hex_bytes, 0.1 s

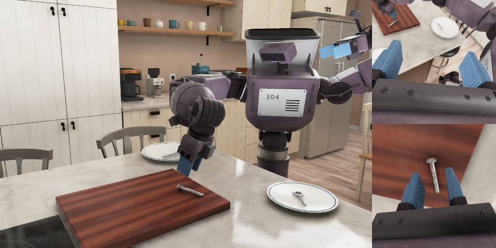R 7 303 790, -29 94 19, 54 0 84, 36. L 494 -14 1055, -95 31 1, 1 2 100, 94. Camera 405, 0 22 97, 100 0 0

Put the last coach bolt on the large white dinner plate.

7D67F28508008008009E4800800800800800800000
